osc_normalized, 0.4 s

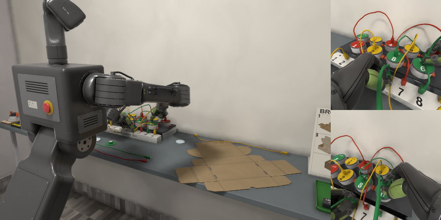R 648 26 911, -2 60 -80, 100 7 3, 0, tips 16 37 124, 17 59 125, 7 45 62, -10 43 55, -22 42 51. L 580 118 854, 48 -40 -78, -72 -69 -9, 9, tips 15 -30 124, 15 -64 125, 7 -44 74, -10 -40 66, -21 -39 59. Base. Camera -525 -747 1339, 83 49 -26, 50 -86 0

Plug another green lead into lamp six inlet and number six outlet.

[-0.004, 0.012, -0.002, -0.121, -0.062, 0.004, 1.00, 0.000, 0.000, 0.000, 0.000, 0.000, 0.000, 0.000, 0.000, 0.000, 0.000, 0.000, 0.000, 0.000, 0.000, 0.000, 0.000, 0.000, 0.000, 0.000, 0.000, 0.000, 0.81, 0.000, 0.000, 0.000, 0.000, 0.000, 0.000, 0.000, 0.000, 0.000, 0.000, 0.000, 0.000, 0.000, 0.000, 0.000, 0.000, 0.000, 0.000]
